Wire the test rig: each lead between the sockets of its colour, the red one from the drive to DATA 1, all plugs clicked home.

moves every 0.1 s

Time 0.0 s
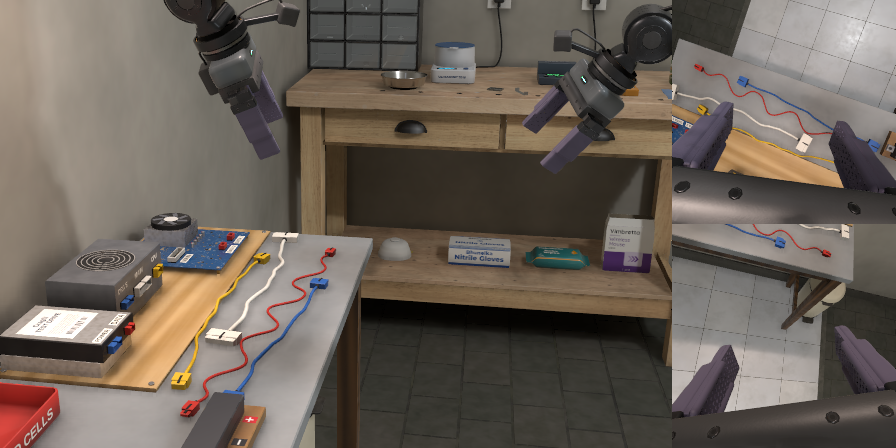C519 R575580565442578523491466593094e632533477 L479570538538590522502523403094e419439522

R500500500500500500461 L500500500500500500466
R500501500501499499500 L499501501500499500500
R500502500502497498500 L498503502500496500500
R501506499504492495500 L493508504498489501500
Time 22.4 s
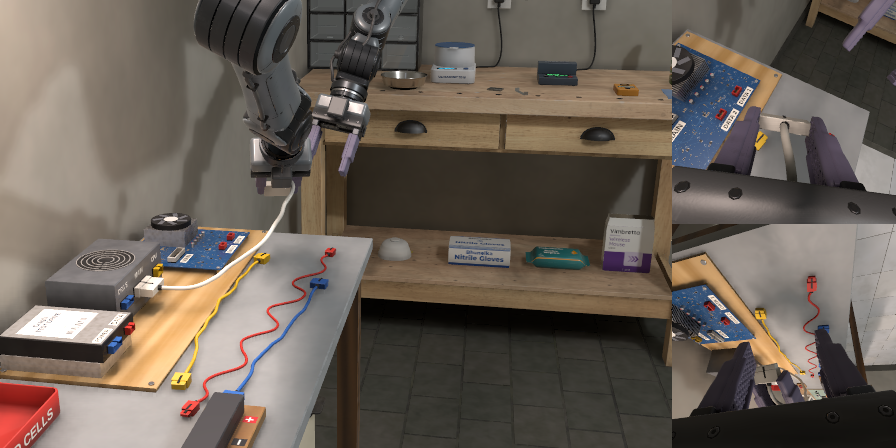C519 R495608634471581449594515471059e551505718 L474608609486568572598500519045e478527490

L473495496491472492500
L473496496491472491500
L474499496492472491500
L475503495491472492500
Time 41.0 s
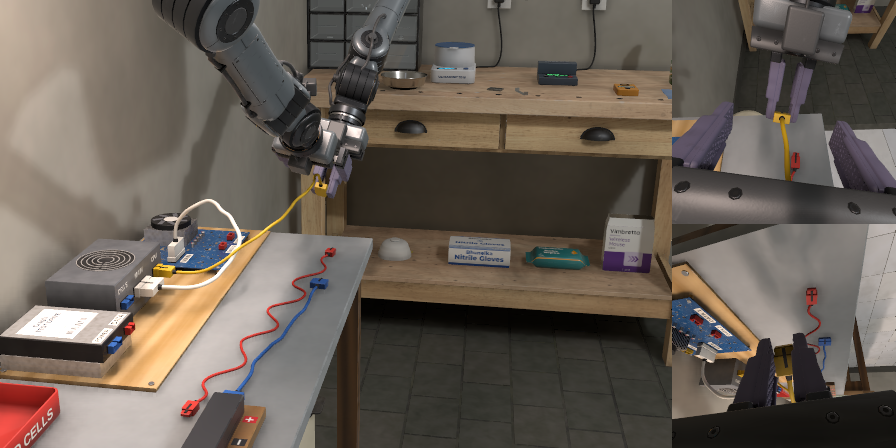C519 R494618630471581449594515471020e544511714 L493603619516557581594515471094e465522502

L500508503
L500514506
L500519508500500500460
L501519511500500500460
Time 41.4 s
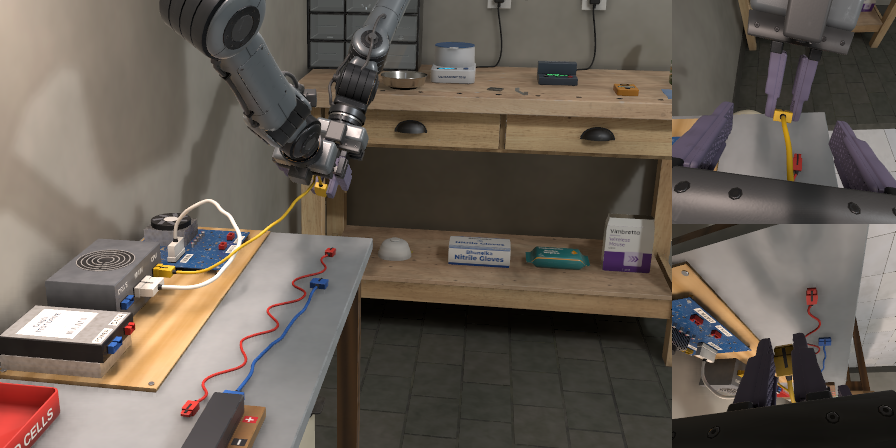C519 R494618630471581449594515471020e544511714 L493609622516557581594515471094e467525506

L502516513500500500460
L502512512
L502509509500500500460
L501505505500500500460
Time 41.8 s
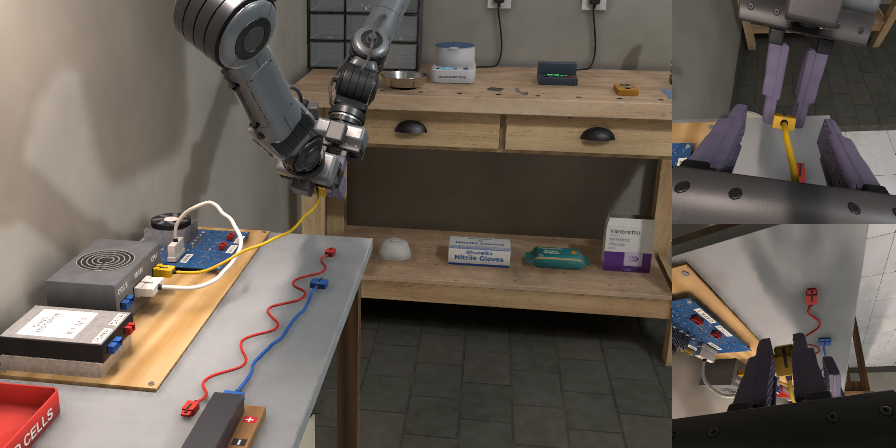C519 R494618630471581449594515471020e544511714 L494615627516557581594515471062e469529512

L500502503499500500460
L499501501499500500460
L500500501500500500460
L501500500500500500467
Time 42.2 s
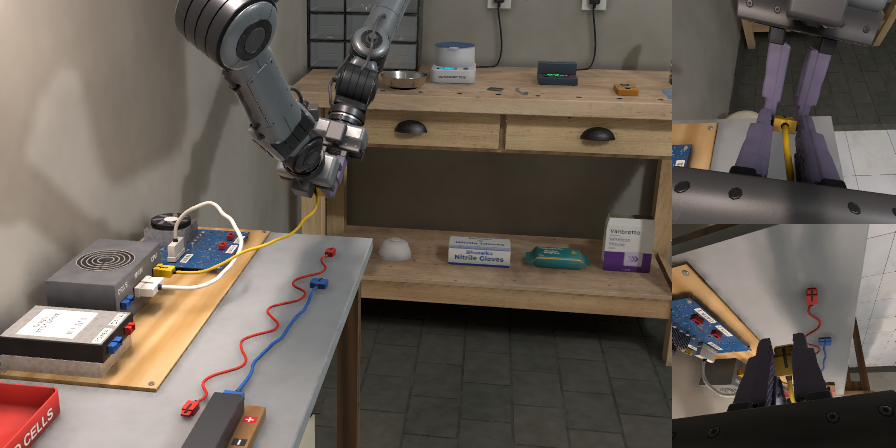C519 R494618630471581449594516471020e544511714 L494615628516557580594515470020e469529513

hold
L500500500
R500500500500500500513
hold
hold
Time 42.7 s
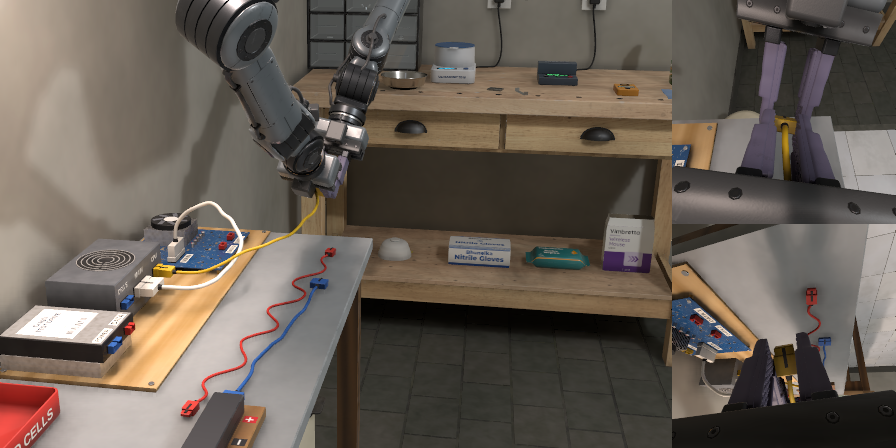C519 R494618630471581449594516471032e544511714 L494615628516557580594515470019e469529513

hold
hold
R501498501
R502494504
R505486510 L499498498
